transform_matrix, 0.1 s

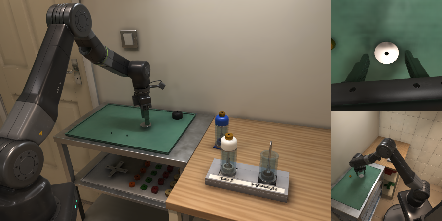R 446 462 48, 0 0 -100, 9 -100 0, 64. Base. Camera 364 -651 603, 14 89 -43, 98 -19 -7
matrix: 0.995 0.095 -0.001 0.446 0.095 -0.995 0.000 0.462 -0.001 0.000 -1.000 0.048; gripper: 0.064
base: 0.000 0.000 0.000

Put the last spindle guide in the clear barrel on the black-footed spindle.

matrix: 0.995 0.095 -0.001 0.445 0.095 -0.995 0.000 0.462 -0.001 0.000 -1.000 0.033
